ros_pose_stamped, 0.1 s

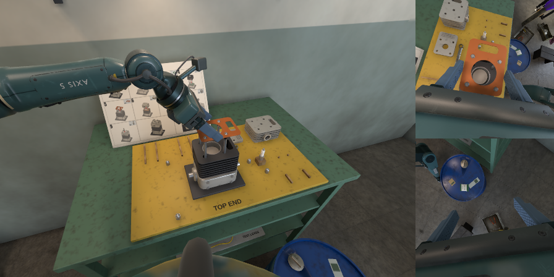R 300 -707 183, 14 24 -96, 86 -51 0, 110. L 483 -32 228, 15 -63 -77, -97 -24 0, 81. Base. Head -3 41. Camera 113 -4 510, 75 -4 -66, -5 -100 0
right_pose: {position: {x: 0.2998, y: -0.7071, z: 0.1830}, orientation: {x: -0.859, y: -0.492, z: -0.120, w: 0.068}}
right_gripper: {position: 0.1100}
left_pose: {position: {x: 0.4831, y: -0.0316, z: 0.2285}, orientation: {x: 0.739, y: -0.580, z: 0.268, w: 0.213}}
left_gripper: {position: 0.0811}
base: {forward: 0.0000, left: 0.0000, turn_left: 0.000}
head: {pan: -0.049, tilt: 0.720}

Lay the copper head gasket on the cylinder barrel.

right_pose: {position: {x: 0.2996, y: -0.7073, z: 0.1831}, orientation: {x: -0.859, y: -0.492, z: -0.120, w: 0.068}}
left_pose: {position: {x: 0.4831, y: -0.0316, z: 0.2185}, orientation: {x: 0.739, y: -0.580, z: 0.268, w: 0.213}}
left_gripper: {position: 0.0720}
head: {pan: -0.050, tilt: 0.720}
